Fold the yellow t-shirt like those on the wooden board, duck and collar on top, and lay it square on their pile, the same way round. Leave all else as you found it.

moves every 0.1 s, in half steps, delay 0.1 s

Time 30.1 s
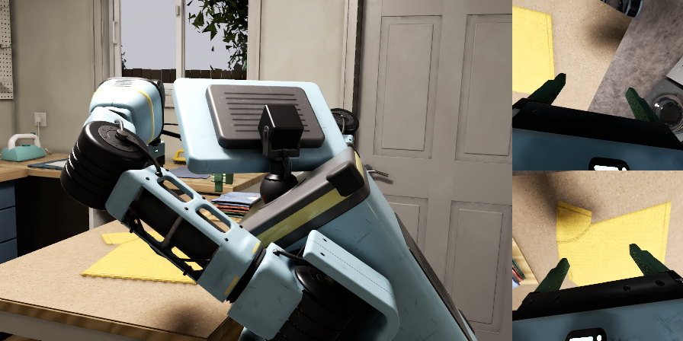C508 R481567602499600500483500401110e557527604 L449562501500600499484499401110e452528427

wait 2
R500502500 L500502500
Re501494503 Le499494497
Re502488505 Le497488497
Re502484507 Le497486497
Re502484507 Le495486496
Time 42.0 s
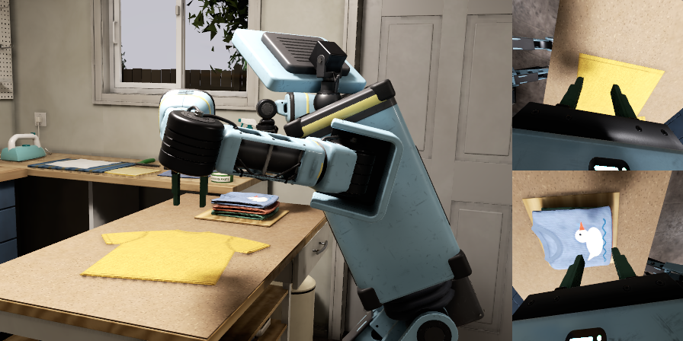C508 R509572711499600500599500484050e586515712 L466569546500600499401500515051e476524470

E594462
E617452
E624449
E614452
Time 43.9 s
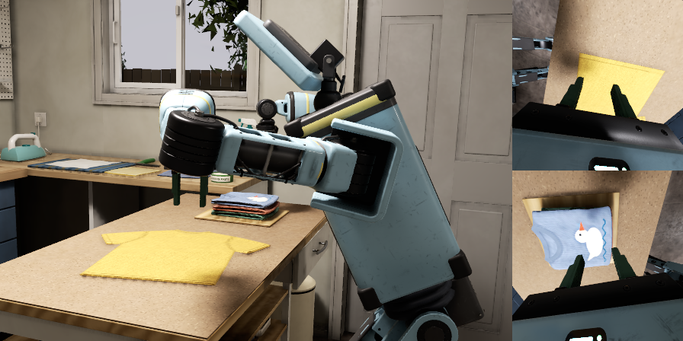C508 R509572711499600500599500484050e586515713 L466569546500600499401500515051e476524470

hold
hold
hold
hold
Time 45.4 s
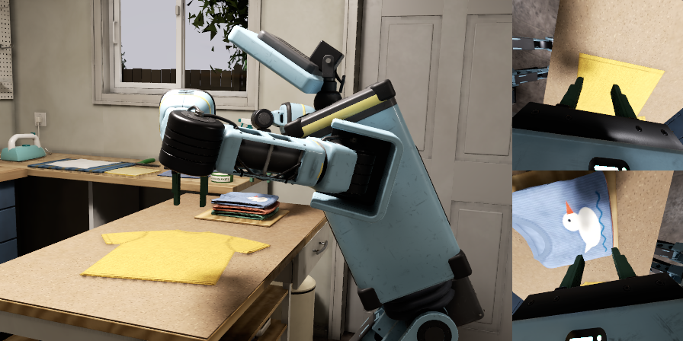C508 R505581699500599488596497471050e582526716 L466569546500600499401500515051e476524470

R472538414486518495500e449562511
R469534403486516493500e442566509
R469528395488516493500e428558502
R469520390490514492500e420548496
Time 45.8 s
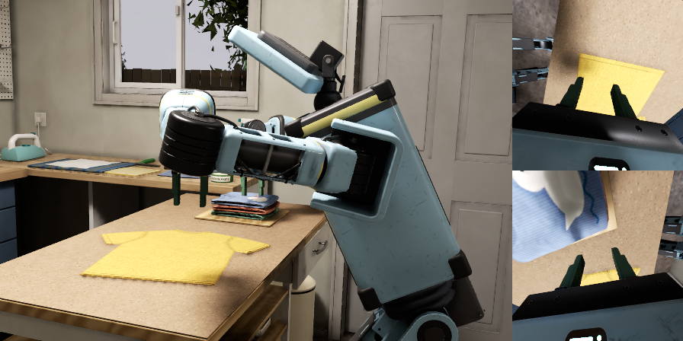C508 R498589679502597478591489459050e571540718 L466569546500600499401500515051e476524471

R474514385494512491500e415546491
R482506383496510491500e409538484
R486500384500510492500e406528479
R494498388505510495500e401518470
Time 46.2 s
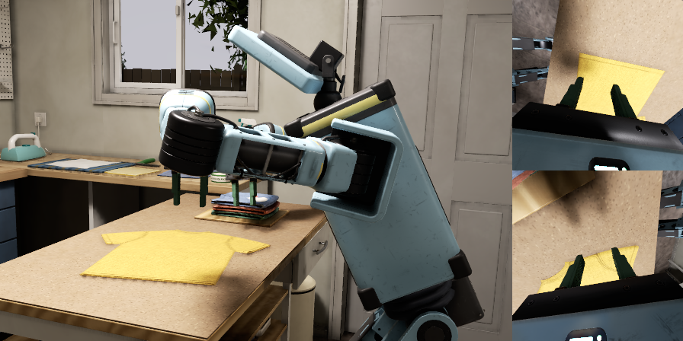C508 R493592654506596474586481452050e552550716 L466569546500600499401500515051e476524471

R502494396507508496500e404504465
R507492407510506497500e407494460
R511492416512506499500e413488459
R516494426513508501500e421482457
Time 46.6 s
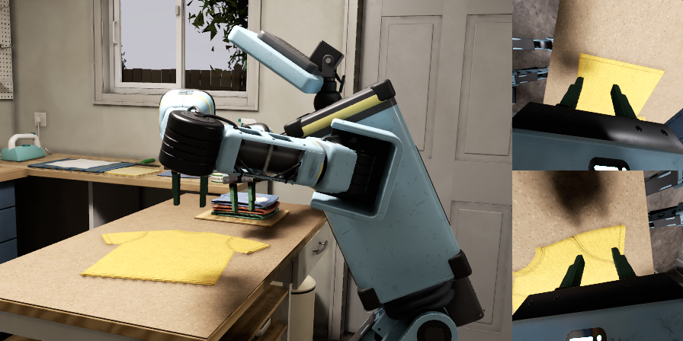C508 R493591632508598480582483446050e531551709 L466569546500600499401500515051e476524471

R517494438513508503500e428476455
R518494450515506502500e438474458
R519496460514504505500e445472456
R517498469512504505500e457474462
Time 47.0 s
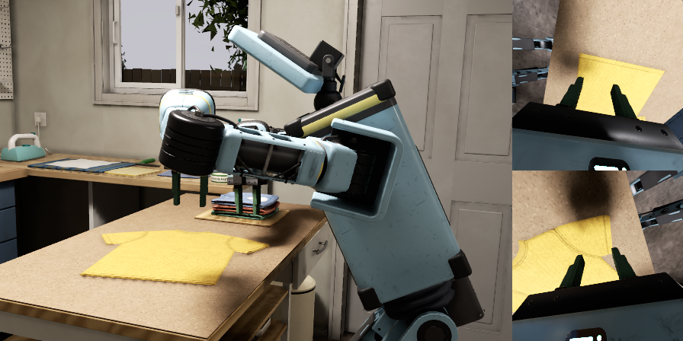C508 R497589619505599491580491440050e514546699 L466569546500600499401500515051e476524471

R514500476512504505500e463476468
R510498483510504506500e473478474
R508500490507504502500e481486482
R505500495502502501500e491490490
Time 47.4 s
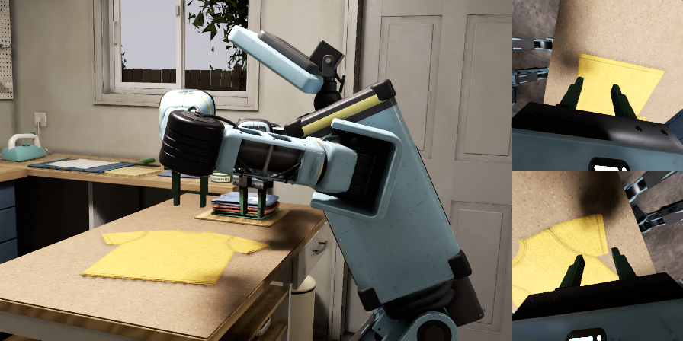C508 R500589614500600499578499437050e506541691 L466569546500600499401500515051e476524471

hold
hold
R500500500500500500500
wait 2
R500502500 L502504499
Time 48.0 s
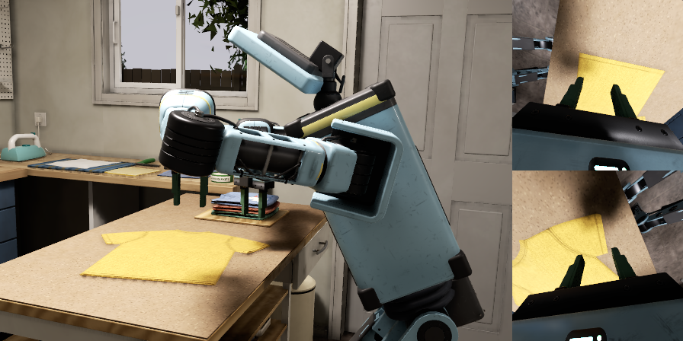C508 R500589613500600500578500437050e505540690 L466569546500600499401500515051e476524471

R500504500 L502508499
R502508499 L504518501
R504514499 L508526500
R504520499 L512536499
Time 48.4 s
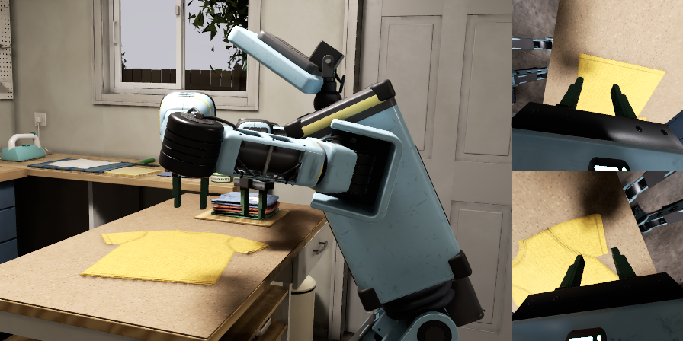C508 R501590613500600500578500437050e505540690 L466571546500600499401500515051e476525470

R504522499 L515546500500498500500
R504526499 L515552500
R504528499 L516558500
R506530498 L518562499e499526498
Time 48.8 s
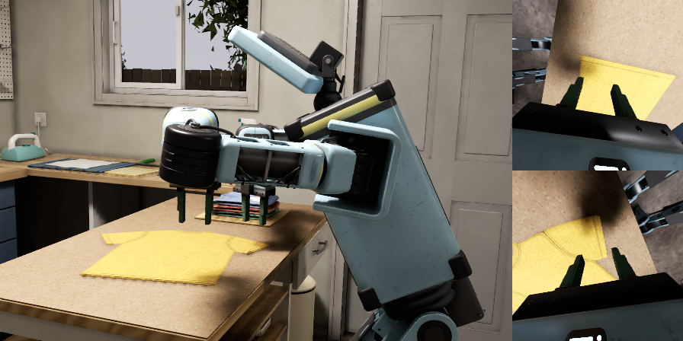C508 R501595613500600500578500437050e505543690 L469581546500600499401500514051e475530470

R506532498 L519564501500498500500e499526496
R506532498 L519562501e498526501
R506530498 L519560501
R506528500 L518558499
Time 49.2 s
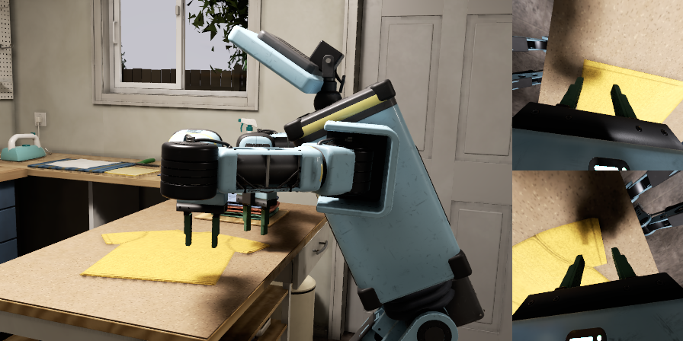C508 R503602613500600500578500437050e505548689 L473595546500600499401500513051e475536469

R506526500 L516552500
R504522499 L513544501
R502518499 L510536499500498500500
R502514499 L508526500
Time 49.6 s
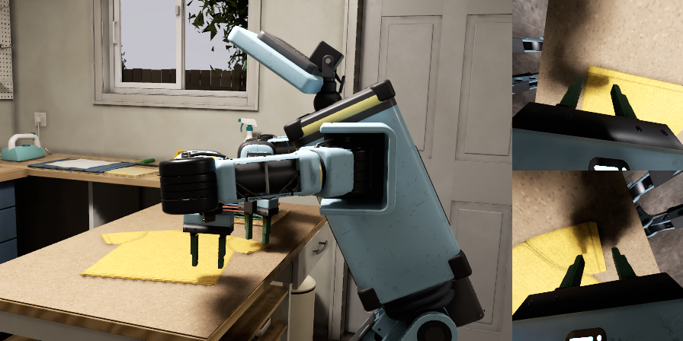C508 R504608613500600500578500437050e506552689 L477606546500600499401500513051e475543470

R502508499 L506516500
R500504500 L502508499
R500502500
hold
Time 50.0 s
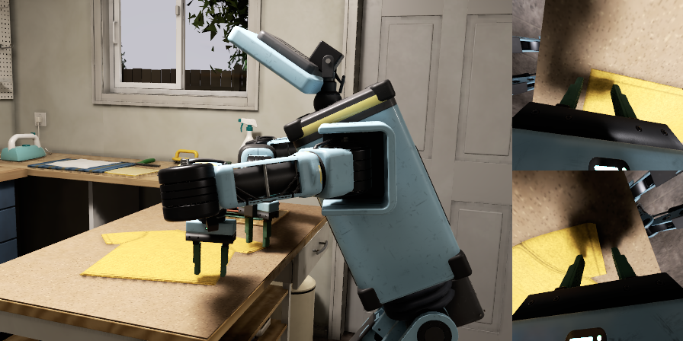C508 R504610613500600500578500437050e506553689 L479610546500600499401500512051e475545470

L500500500
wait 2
R500502500 L500502500
R500506500 L500506500
R498508501 L500508500
R499510502 L500510500
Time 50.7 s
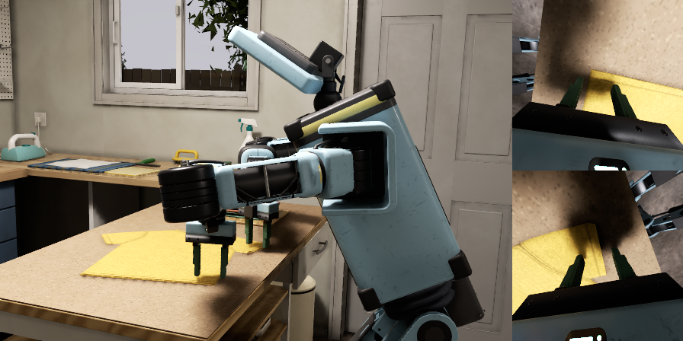C508 R504611613500600500578500437050e506554689 L478611546500600499401500512051e475546470

R499512502 L500512500
R498510501 L500512500
R498510501 L500510500
R498508501 L500508500
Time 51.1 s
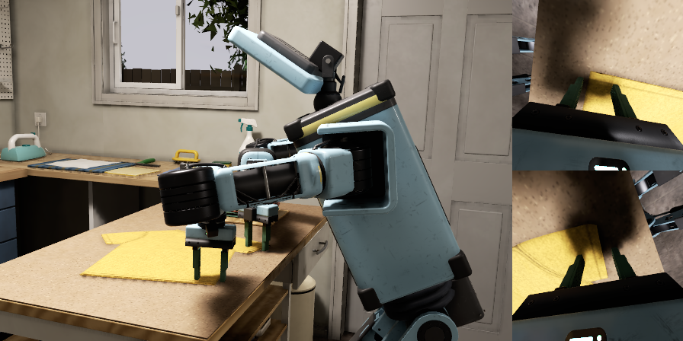C508 R504613613500600500578500437050e507555689 L478614546500600499401500512051e475547470

R498506501 L500506500
hold
hold
R497506503500500500496 L498504501500500500495
R495504503500500500492 L496504501500500500491
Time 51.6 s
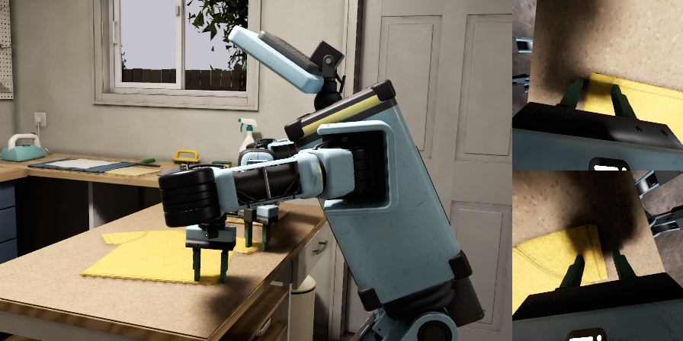C508 R504614613500600500578501437050e507555689 L478614546500600500401500512051e475547470

R495504503 L496502501
R497504503498500499496 L496502499499500498495
R495504503
R497504503499500498496 L496504501499500498496
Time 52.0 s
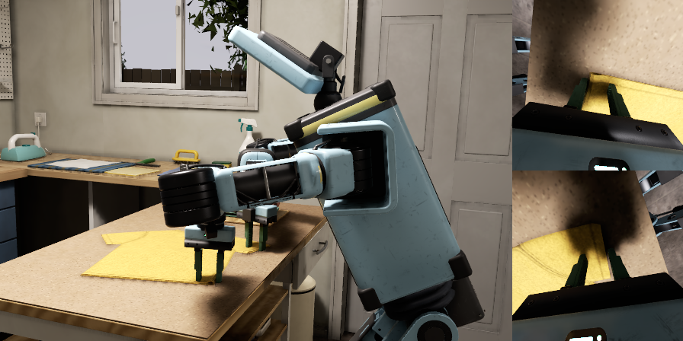C508 R503614614499600500578501437038e507555690 L478614546499600500401499512037e475547470

R495504503 L494504500
R497504503500500500495 L494502500500500500497
R495504503 L492504500
R497504503499500498497 L494504502500500500496
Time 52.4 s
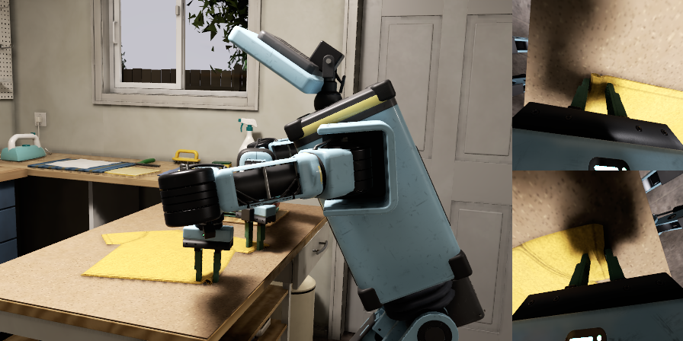C508 R502614614499600500578501437029e507555690 L477614546500600500401500513030e475547470

R495504503 L494502502
R495504503500500500495 L496502501499500498496
R495504505 L494504502
R497504503 L494504500
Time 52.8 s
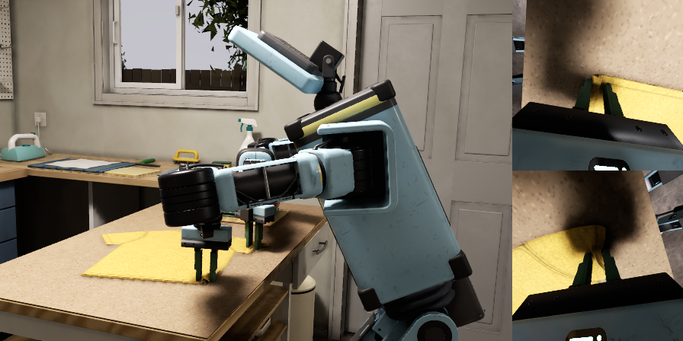C508 R501614615500600501578501437020e508555691 L476614547500600499401500512022e475547470

R497504503
hold
L498504501
hold
R499504502500500500497 L498504501500500500496
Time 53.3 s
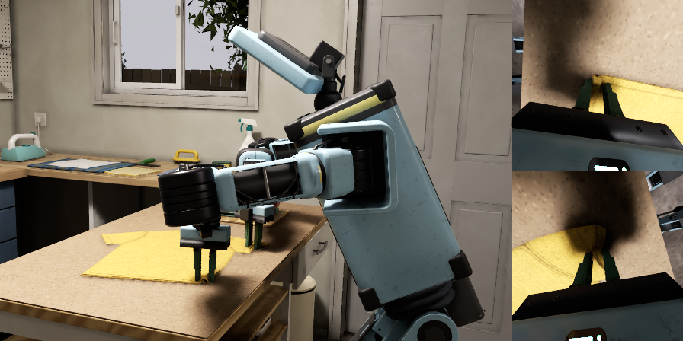C508 R501614615500600500578501437020e508554691 L475614547500600500401500513021e475547470

R497504503 L496502501
R497502503499500498496 L494502502500500500492
R495502503 L494502502
R495502503500500500493 L496502499500500500494
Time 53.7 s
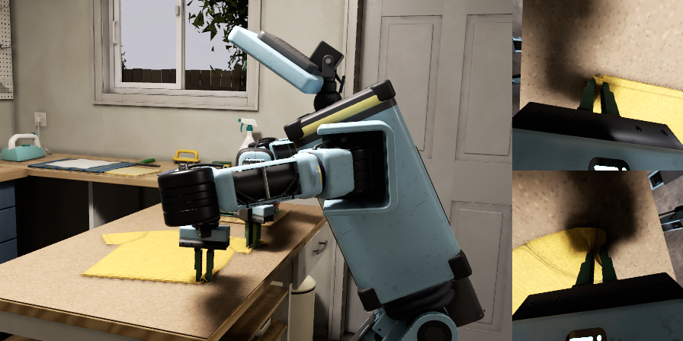C508 R500614615500600500578500437014e508554692 L475614547500600500401500513013e475547471

R493502506500500500493 L492502500500498500494
R493502506 L490502501
hold
R497502503 L496502501
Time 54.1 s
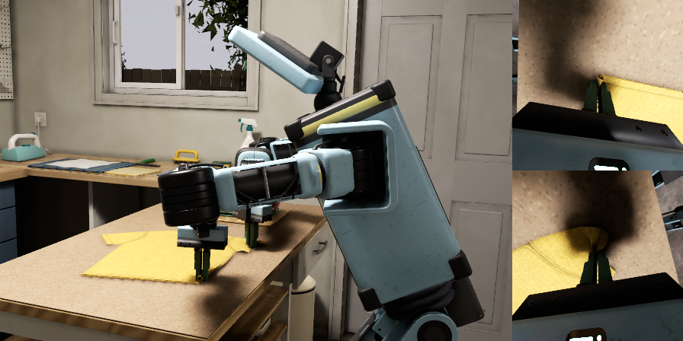C508 R499614616500600500578500437005e509554692 L473614547500600499401500512004e475547471

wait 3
R498500501
R498498501500498500500 L498500501
R498492501499496498500 L498498501501500498500
R498488501498494499500 L498498501501500496500
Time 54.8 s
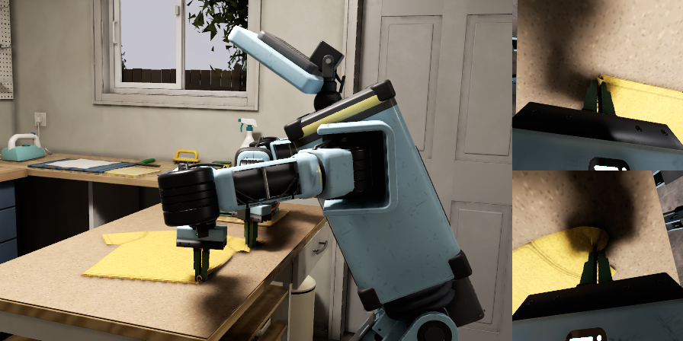C508 R499613617500600500578500438005e509554692 L473614547500600499401500512004e475547471

R498484501498492499500 L498496501499500496500
R498482501497492497500e501480504 L498494501498500494500
R494478502497490495500 L498492501500500492500
R490474503498488494500 L498490501500500492500
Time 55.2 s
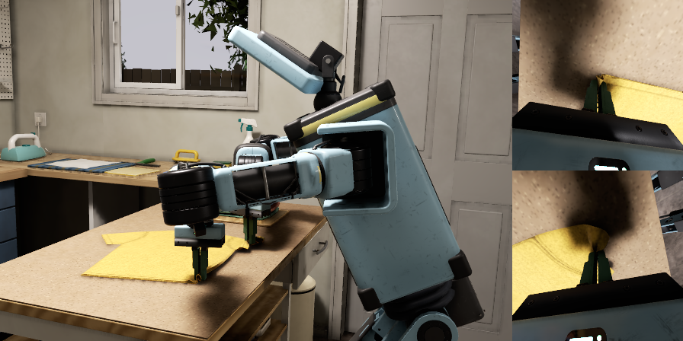C508 R499610617502600498581497442005e509551693 L473613547504600499401504512004e475547471

R488472501497486495500 L496490501498500492500
R486468502497484495500 L494488502498502492500
R480470503496484493500 L494490502499500490500
R476468502496484493500 L492488500499500488500
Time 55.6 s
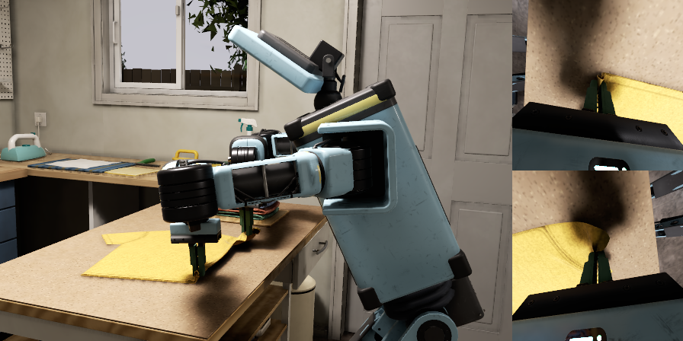C508 R496604617507600496587493451005e509547694 L472611547510600498401510512004e474546472

R470468504496482493500 L488488501499500488500
R466470505498480492500 L488488501499500488500
R462472504497480490500 L486490502497500488500e494488508
R455474503497480490500 L484490502497500488500
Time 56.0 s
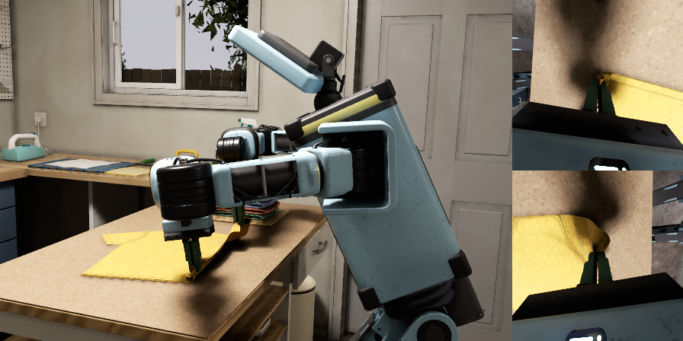C508 R490597618513599495592486464005e508544693 L470608547519598498403519512004e473545473

R454478506498480492500 L484490502499500488500
R452482506498480492500 L484490502499500488500
R450486507498482492500 L484492502499500488500
R452490506498482492500 L484494502499500488500
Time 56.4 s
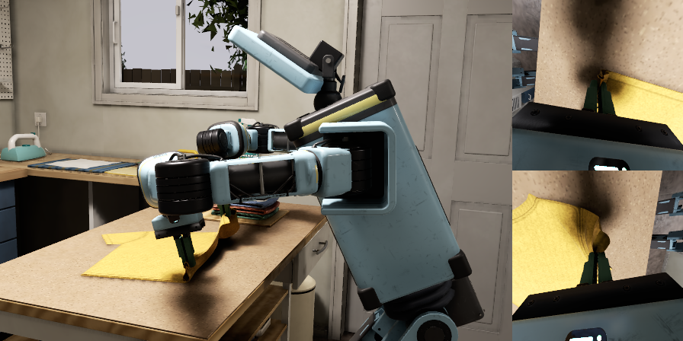C508 R480591619521598496595479478004e504542689 L466606548528596496405528512004e472544476

R452496506500482492500 L482496503499500490500
R454500506500482492500e478492471 L484498502499500490500
R458502505500484492500 L486500502499500490500
R460504504500486494500 L486500502497500490500
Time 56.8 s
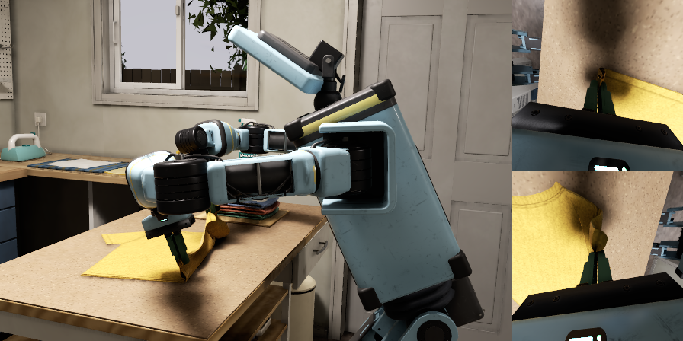C508 R469590621528596498596472492004e500541683 L462605548536593496408536512004e471544479

R464508503498486494500 L486502502498500492500
R468508504499486496500 L488502501500500492500
R474508503501488496500e486496477 L492500500498500494500
R478508502501490496500e486490477 L492500500498500494500
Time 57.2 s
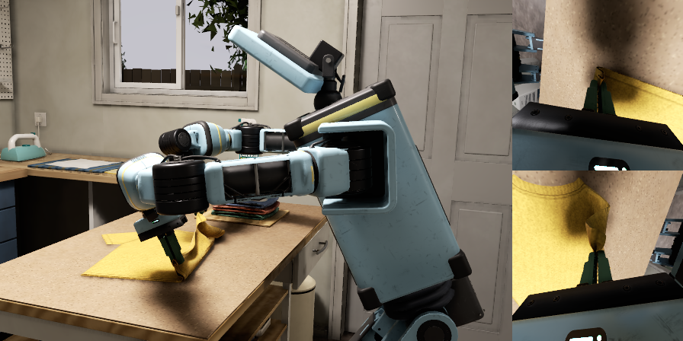C508 R461591622533595501594467503004e496542677 L459605549543590495410543511004e470545483

R482508503501492498500e492488484 L494502502
R486506502501494498500e495488487 L494502502499500496500
R492504502
R494504502500498500500
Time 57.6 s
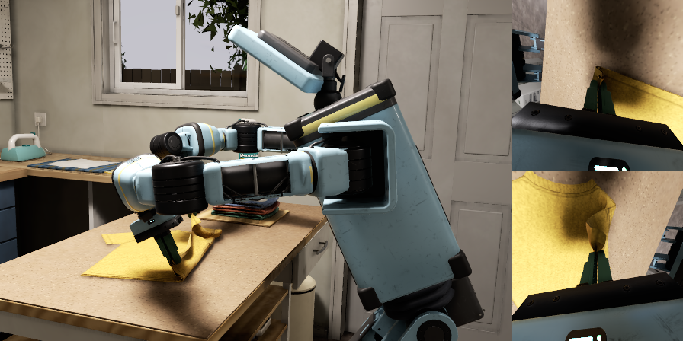C508 R457593622535593504593464508004e493539673 L458605549546589494412546511004e469546485

hold
hold
hold
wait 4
R498502499499498498500 L496500501501500498500
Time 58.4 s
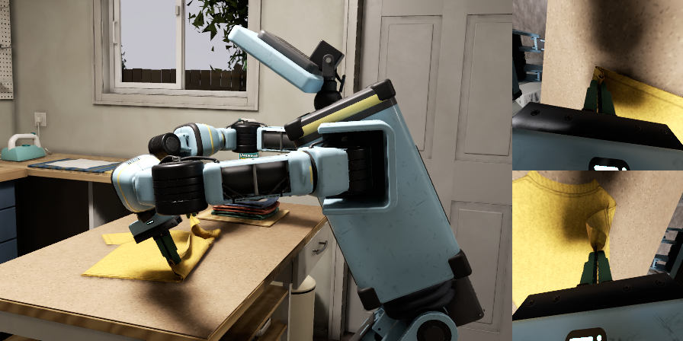C508 R456593622535593504593464509004e493539672 L458605549546589494412546511004e469546485

R494504500499496498500 L494500500501500496500
R488508501499494498500 L494502500498500494500
R482510503501492496500 L494502502498500492500
R478516504500488494500 L494504502499500490500
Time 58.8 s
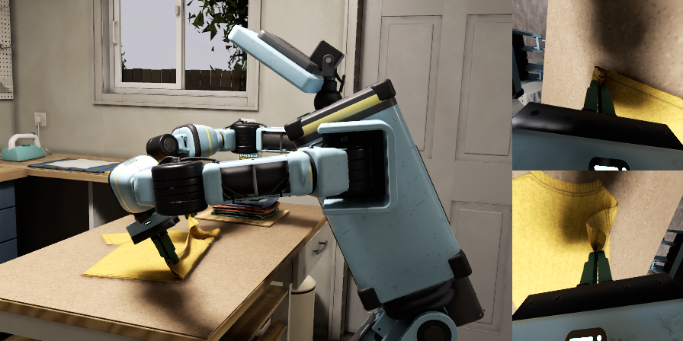C508 R455594622536593505592463512004e492540671 L457606549548587494413549511004e469547486

R476520502500486494500 L492506500499500488500
R478526502502486493500e484500461 L490508501498500486500
R478528502502484493500e485494458 L490508503498500484500
R478528504502484493500e487502458 L492510500498500484500
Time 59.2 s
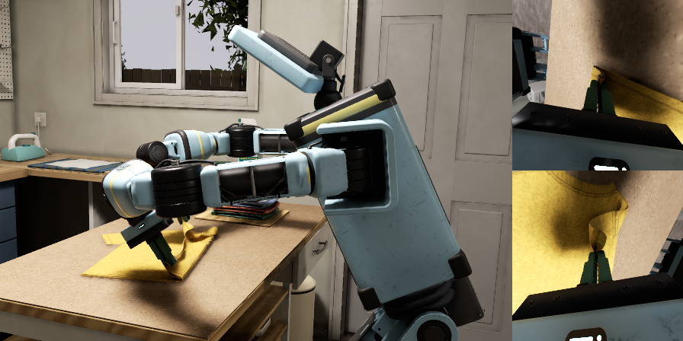C508 R450599623541591509589458520004e489541663 L455607549556582493418557510004e468549490

R482530503502484493500 L496510501498500486500
R488532501503484495500 L496510501498500486500
R492530500503484495500 L498508501498500486495
R494526502501488496500 L500508500497500488500e497502521
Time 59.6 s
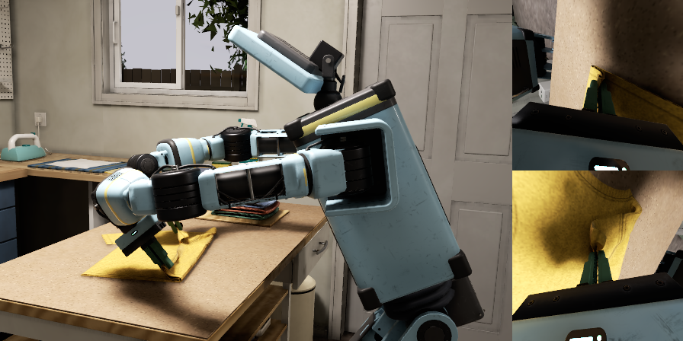C508 R446605623544588516583453530004e486544654 L453609549566575492426566509004e467552496

R496522501501490496500 L498506501498500492500e496496517
R498514501501494498500 L498502501498500494500e497494513
R501508498502496499500 L500504500499500496500e500496508
R500504500 Le499496504
